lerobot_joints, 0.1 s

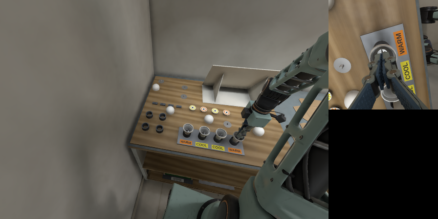R joints 7 26 -5 116 2 41 -112, 435 -84 106, -6 0 -100, -99 -15 6, 0. Torso joints 381. Base. Camera -7 161 693, 61 22 -77, 34 -94 0
{"j1.pos": 7.2, "j2.pos": 26.5, "j3.pos": -4.8, "j4.pos": 116.4, "j5.pos": 2.3, "j6.pos": 40.5, "j7.pos": -111.8, "grip.pos": 0, "t1.pos": 381.1, "forward.pos": 0.0, "left.pos": 0.0, "turn_left.pos": 0.0}

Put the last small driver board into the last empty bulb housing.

{"j1.pos": 7.4, "j2.pos": 27.7, "j3.pos": -4.5, "j4.pos": 117.0, "j5.pos": 2.4, "j6.pos": 38.4, "j7.pos": -111.7, "grip.pos": 0, "t1.pos": 381.1, "forward.pos": 0.0, "left.pos": -0.3, "turn_left.pos": 0.0}
